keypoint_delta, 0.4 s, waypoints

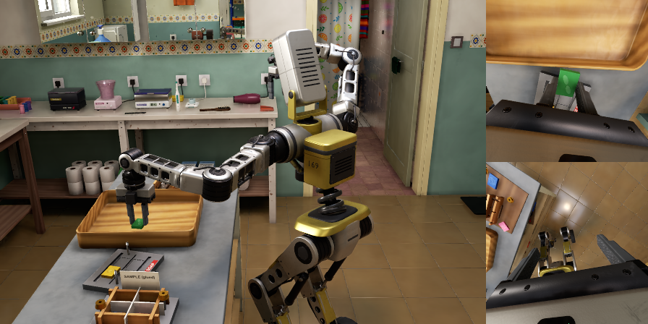R 151 467 2060, 0 100 0, 75 0 66, 110. L -353 718 1405, 0 100 0, 98 0 -18, 34. Base. Camera 831, -1 35 94, 100 3 0

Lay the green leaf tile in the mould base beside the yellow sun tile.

L462508418493499498506499503 B500500500
